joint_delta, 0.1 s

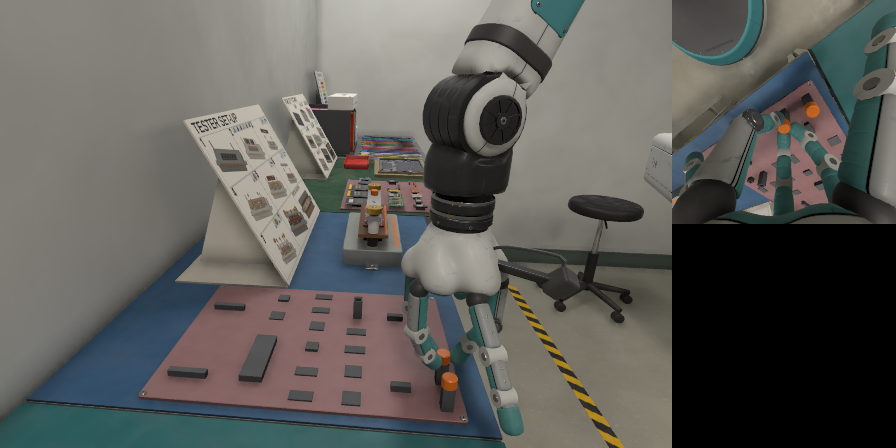R joints -42 34 117 -1 29 25, 400 308 41, 0 -1 -100, 95 31 0, 12, tips 0 -13 147, 113 -36 129, 8 11 148, -9 12 148, -113 -37 129. Torso joints 694. Camera 358 720 322, 37 -87 -32, -92 -40 2

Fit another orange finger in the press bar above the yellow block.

R500500500500500500488t500507496i500500500m495495497r504495496l501500501
